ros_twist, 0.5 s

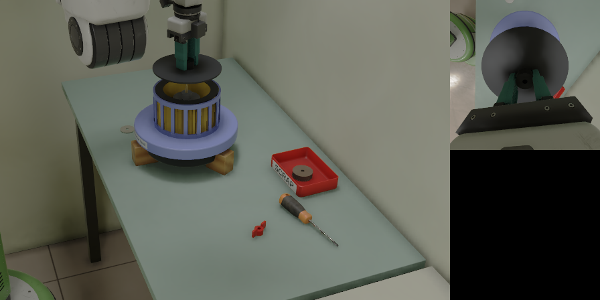R 324 489 273, 1 -1 -100, 42 91 -1, 33. Base. Camera 760 -981 998, -18 82 -54, 97 24 3

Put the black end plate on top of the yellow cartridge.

twist: {linear: {x: -0.001, y: 0.002, z: -0.022}, angular: {x: 0.00, y: 0.00, z: 0.00}}
gripper: {position: 0.023}
cmd_vel: {linear: {x: 0.000, y: 0.000}, angular: {z: 0.000}}
